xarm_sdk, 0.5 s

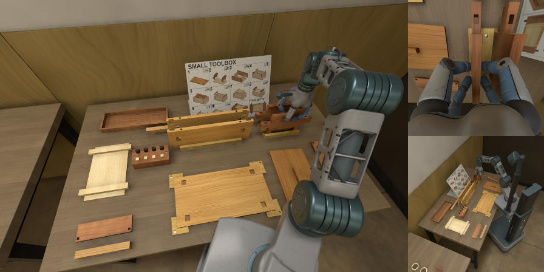R 670 39 930, 0 0 -100, 97 -23 0, 30, tips 0 -24 158, 25 0 158, 0 25 158, -25 0 158. Base. Head 22 54. Camera 8 191 1543, 54 22 -81, 37 -93 0
arm.set_servo_cartesian([669.9, 39.4, 929.8, -179.9, 0.1, 76.6])
arm.set_gripper_position(158)
arm.move_thumb(0.0, -23.9, 157.8)
arm.move_index(25.0, 0.0, 157.9)
arm.move_middle(0.0, 24.9, 157.9)
arm.move_ring(-24.8, 0.0, 157.8)
base.move(0.0, 0.0, 0.0)
head.move(22.0, 54.0)

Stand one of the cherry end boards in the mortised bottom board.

arm.set_servo_cartesian([669.4, 39.2, 929.7, -180.0, 0.1, 76.6])
arm.set_gripper_position(46)
arm.move_thumb(0.0, 1.3, 143.3)
arm.move_index(-12.8, 0.0, 133.5)
arm.move_middle(0.0, -13.2, 132.4)
arm.move_ring(12.1, 0.0, 133.4)
base.move(-0.2, 0.0, 0.0)
